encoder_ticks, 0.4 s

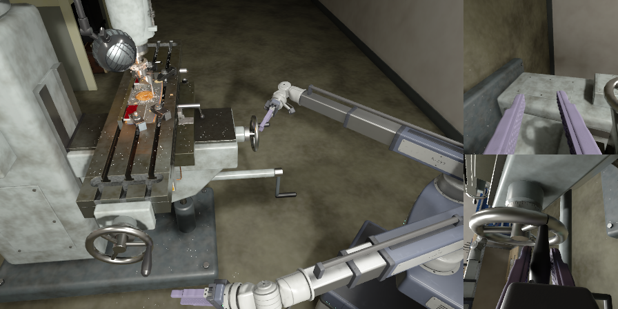R joints 3 180 208 70 -100 -18, 807 15 739, -13 93 -34, 29 -29 -91, 24. L joints 59 71 94 51 -36 -141, 533 766 732, 81 46 -36, 26 27 93, 41. Torso joints 330. Camera 206 952 1551, 48 -58 -66, -77 -64 0
2079,180,208,2845,911,1844,24,2720,71,94,2632,1644,441,41,330

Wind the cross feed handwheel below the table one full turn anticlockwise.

2071,175,202,3042,887,2022,18,2721,70,94,2632,1643,441,41,330
